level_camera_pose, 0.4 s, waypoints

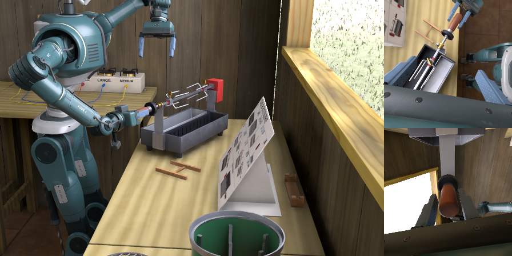R -172 502 1704, 53 1 85, -84 20 51, 39. L -129 323 1888, -6 88 -47, -97 5 22, 110. Base. Camera 705, 1 31 95, 100 -2 0
R457625676553501585416520551039 L468581722494588453403505522110 B500500500

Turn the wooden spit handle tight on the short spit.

R457626676553501585458587525039
